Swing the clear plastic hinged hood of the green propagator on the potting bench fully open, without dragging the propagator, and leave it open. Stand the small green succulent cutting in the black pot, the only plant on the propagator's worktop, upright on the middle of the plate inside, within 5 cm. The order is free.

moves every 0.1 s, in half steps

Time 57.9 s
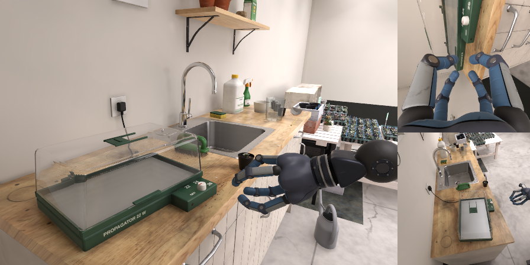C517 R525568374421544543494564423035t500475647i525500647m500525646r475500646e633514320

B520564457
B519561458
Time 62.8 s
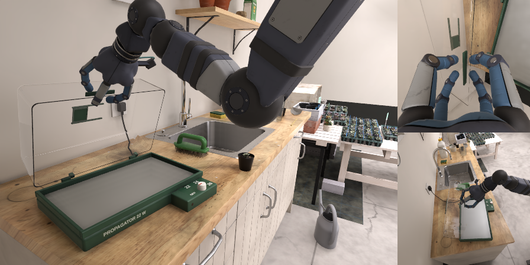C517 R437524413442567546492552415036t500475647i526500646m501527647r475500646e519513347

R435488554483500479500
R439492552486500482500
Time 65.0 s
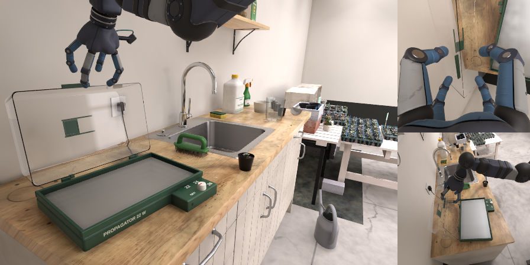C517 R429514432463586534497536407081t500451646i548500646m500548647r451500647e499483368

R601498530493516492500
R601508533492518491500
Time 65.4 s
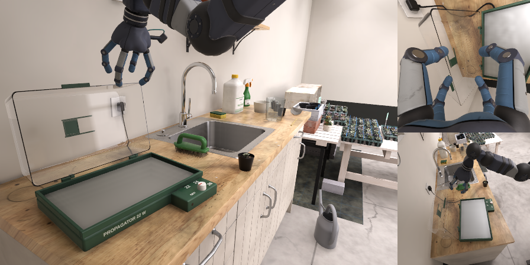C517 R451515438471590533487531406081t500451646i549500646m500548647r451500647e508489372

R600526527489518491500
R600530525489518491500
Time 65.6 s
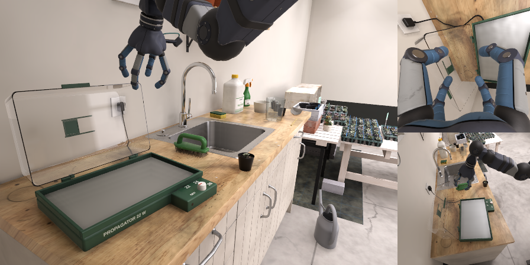C517 R462517441476592531482527406081t500451646i549500646m500548647r451500647e513491374

R598534521489518491500
R598538518489518491500
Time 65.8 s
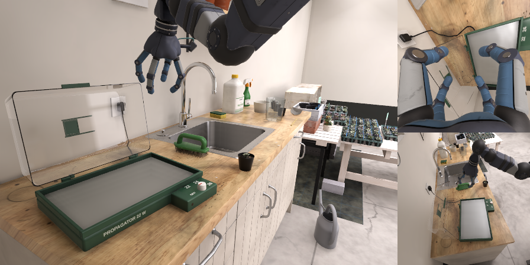C517 R473521443481594529476524406081t500451646i549500646m500548647r451500647e517493375

R597540515489518491500
R597542512488518493500
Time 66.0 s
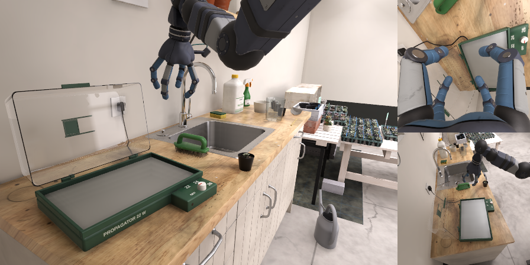C517 R484526445485595526471521407081t500451646i549500646m500548647r451500647e522495376

R595542508488518493500
R596546504488518493500
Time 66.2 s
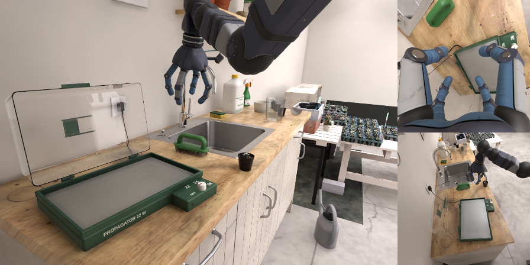C517 R494530446489597522465517408081t500451646i549500646m500548647r451500647e527497376

R594548500489518494500
R594550497488518496500
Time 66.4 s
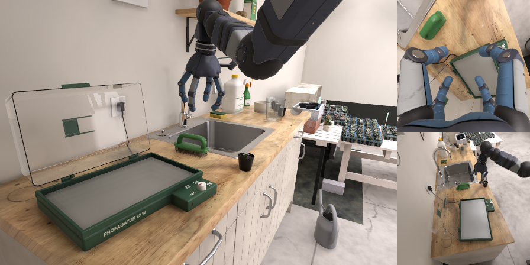C517 R505535446493598519459514410081t500451646i549500646m500548647r451500647e532500376

R591552494488518496500
R590556492488518496500
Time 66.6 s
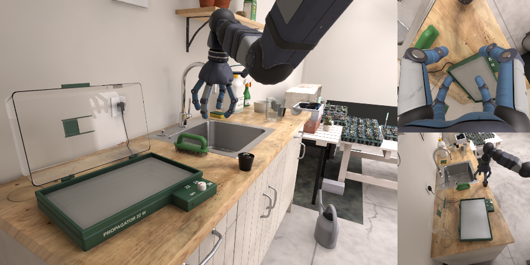C517 R515541445495599515453511412081t500451646i549500646m500548647r451500647e536502375

R588558488488518496500
R586560484488518496500
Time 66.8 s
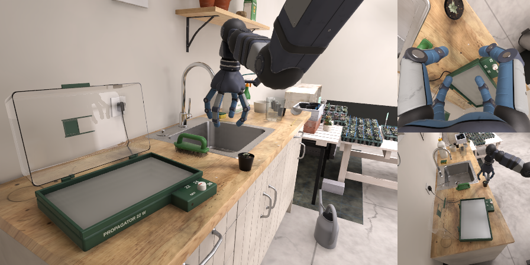C517 R524547444497599510447507415081t500451646i549500646m500548647r451500647e541504374

R583562481490518497500
R580564481490518497500
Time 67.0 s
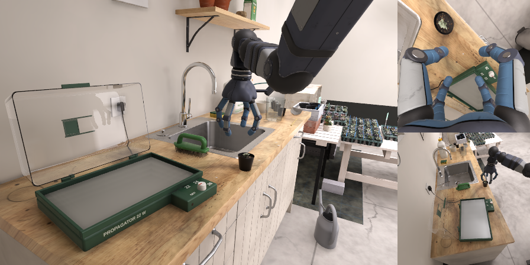C517 R531552442498600507443505418081t500451646i549500646m500548647r451500647e545506373

R574568479490518497500
R563566481491516498500
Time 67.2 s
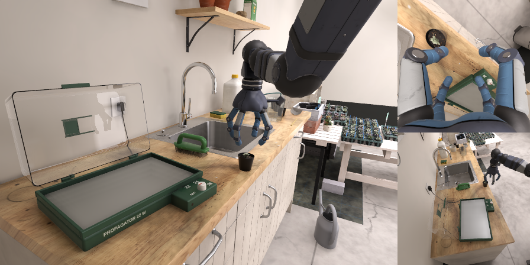C517 R542561440500600502436502423081t500451646i549500646m500548647r451500647e549507372

R546560483496510499500
R526544490498506499500
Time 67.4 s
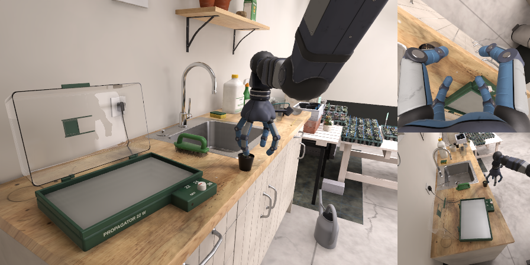C517 R546567438500600500433500425081t500451646i549500646m500548647r451500647e551508371

R509522495
R502504501
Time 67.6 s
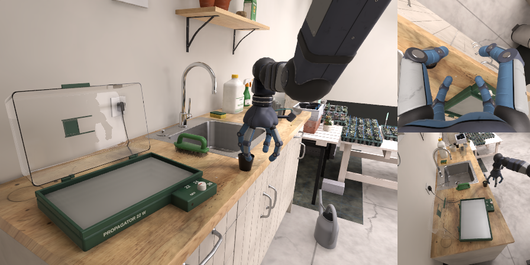C517 R549571437500600500432500426081t500451646i549500646m500548647r451500647e552508370

hold
hold
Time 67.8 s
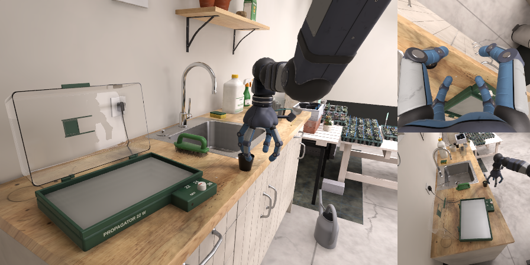C517 R549571437500600500432500426081t500451646i549500646m500548647r451500647e552508370

hold
hold
B506496500
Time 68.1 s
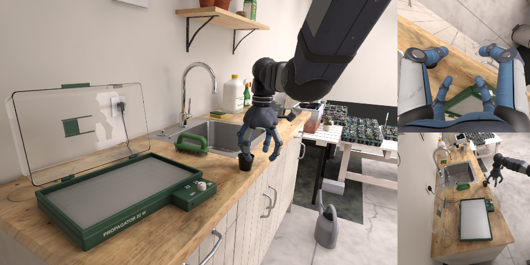C517 R549571437500600500432500426081t500451646i549500646m500548647r451500647e552508370

B519490500
B534484500
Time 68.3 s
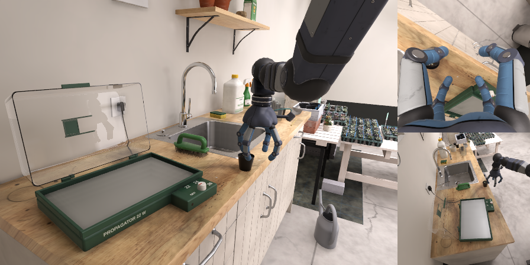C517 R549571439500600500432500426081t500451646i549500646m500548647r451500647e551508374

B543480500
B544478500
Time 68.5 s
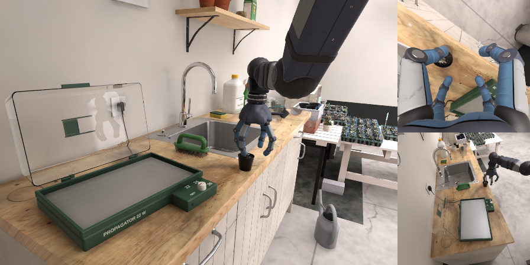C517 R546571451500600500432500426081t500451646i549500646m500548647r451500647e550508384

B538481500
B525487500
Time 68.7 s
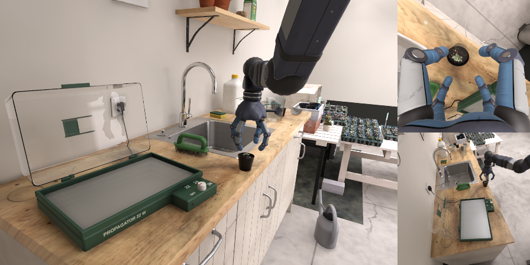C517 R545571461500600500432500426081t500451646i549500646m500548647r451500647e548508393

B510495500
hold
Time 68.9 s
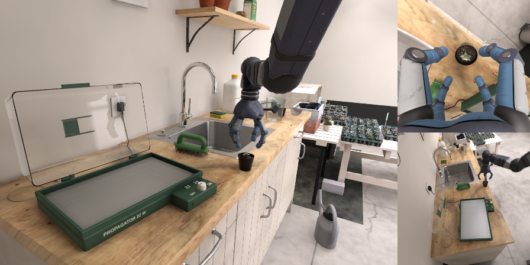C517 R544571464500600500432500426081t500451646i549500646m500548647r451500647e548508397

hold
hold
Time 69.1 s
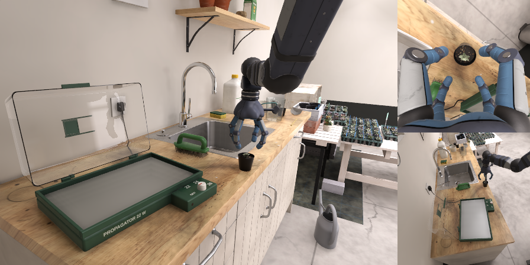C517 R545571463500600500432500426081t500451646i549500646m500548647r451500647e548508396

hold
hold
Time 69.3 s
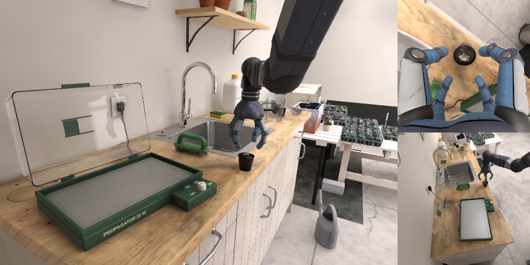C517 R545571463500600500432500426081t500451646i549500646m500548647r451500647e548508396

R501524498
R501550496
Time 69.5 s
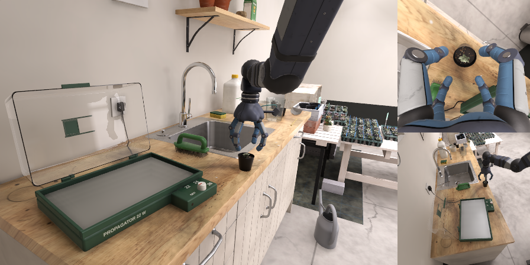C517 R545573463500600500432500426081t500451646i549500646m500548647r451500647e548508396

R501562496
R500562500t500502500i498500500m500498500r502500500
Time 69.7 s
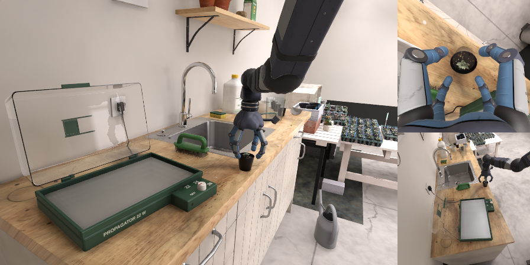C517 R545581463500600499432500426081t500451646i549500646m500548647r451500647e548508396

R499552502t500505500i495500500m500495500r505500500
R498536499
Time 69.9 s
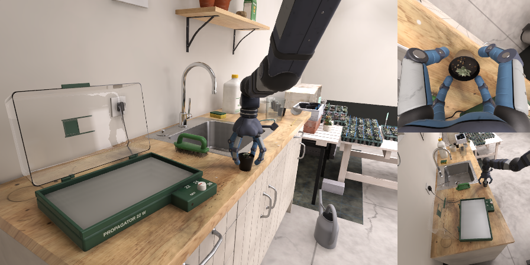C517 R545587463500600499432500426076t500454646i546500647m500546647r454500647e547507398

R501520498t500505500i495500500m500495500r505500500
R500506500t500505500i495500500m500495500r505500500
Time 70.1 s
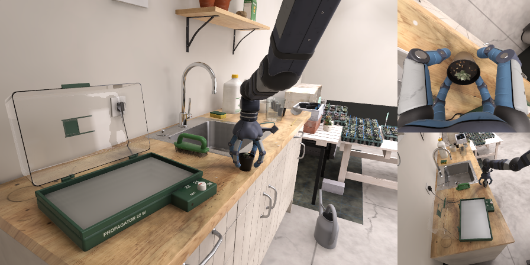C517 R545588462500600500432500426071t500456646i544500647m500543647r456500647e547507398

Rt500502500i497500500m500497500r503500500
Rt500505499i493500498m500492498r507500498
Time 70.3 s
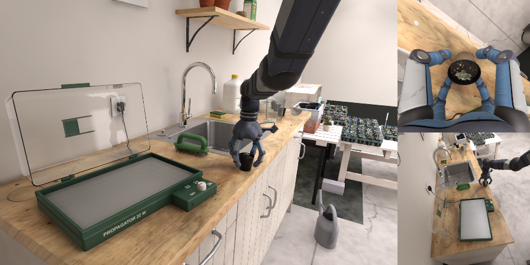C517 R545588463500600500432500426067t500458646i541500647m500541647r459500647e547507398

Rt500502500i498500500m500497500r502500500
Rt500504500i496500500m500495500r504500500
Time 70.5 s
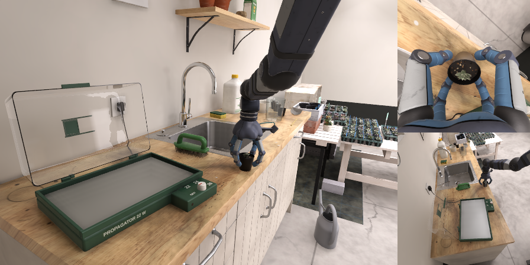C517 R545588463500600500432500426061t500461646i539500646m500538646r461500646e547507398

Rt500504501i497500501m500497501r503500501
Rt500504500m500495500r504500500
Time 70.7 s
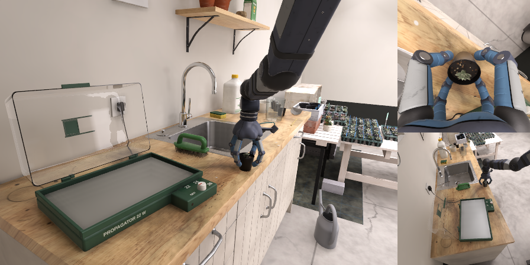C517 R545588463500600500432500426058t500462646i538500646m500536647r462500646e547507398

Rt500505500i496500500m500495500r504500500
Rt500505500i495500500m500495500r505500500
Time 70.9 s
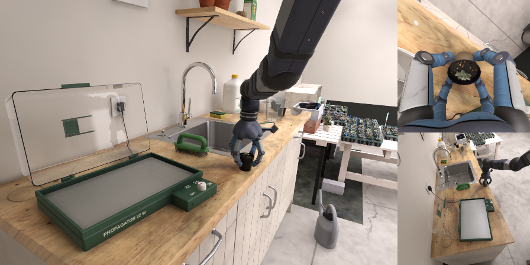C517 R545588463500600500432500426051t500466646i535500646m500533647r465500646e547507398

Rt500505500i495500500m500495500
Rt500499500i499500500m500499500r504500500
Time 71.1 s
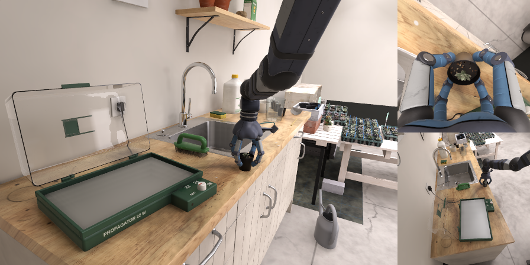C517 R545588463500600500432500426049t500467647i534500647m500532647r467500646e547507398

Rt500499500i501500500r505500500
Rt500503499i497500499m500497499r502500500
Rt500507498i492500498m500491497r506500498
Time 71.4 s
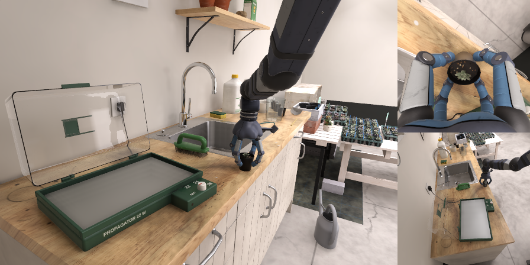C517 R545588463500600500432500426050t500466647i535500647m500532647r469500647e547507398

R500498500t500508498i490500497m500490497r507500497
R500480500r508500497
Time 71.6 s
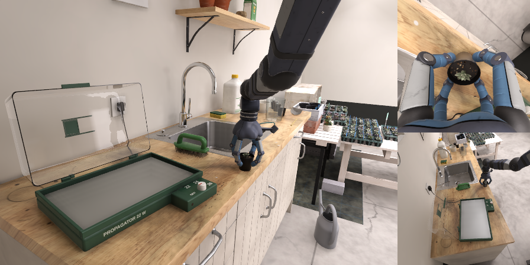C517 R545588463500600500432500426048t500468647i533500647m500531647r469500647e547507398

R500456500
R500434500
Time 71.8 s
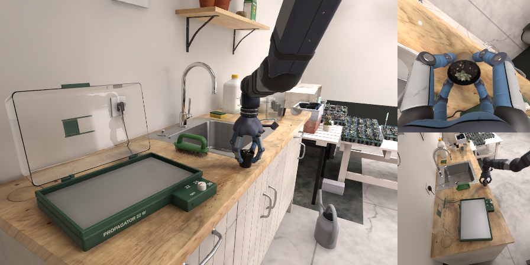C517 R545583463500600500432500426047t500468647i533500646m500531647r470500646e547508397

R500422500
R502426501500500500500
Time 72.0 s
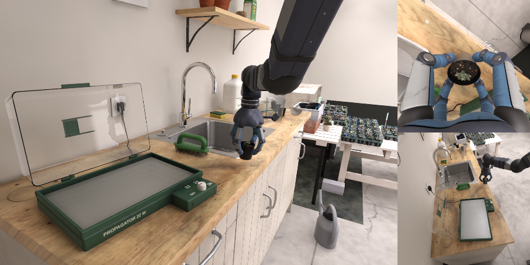C517 R545575463500600500432500426047t500468647i533500646m500531647r470500646e548509395

R500440500
R497466500
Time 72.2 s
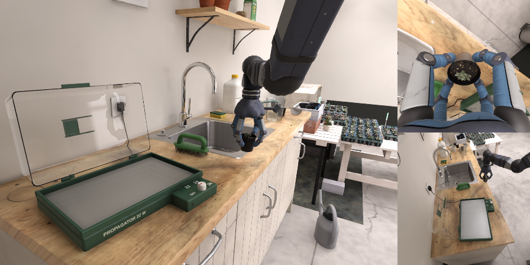C517 R545568463500600501432500426047t500468647i533500646m500531647r470500646e548509395

R500488500
hold
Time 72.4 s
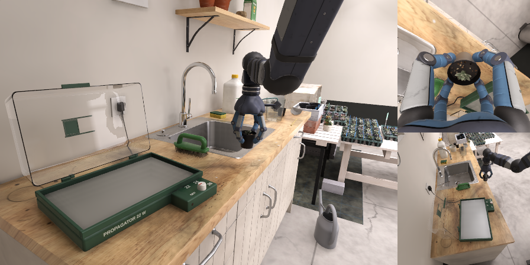C517 R545567463500600500432500426047t500468647i533500646m500531647r470500646e548509395

hold
R473498499500494500500
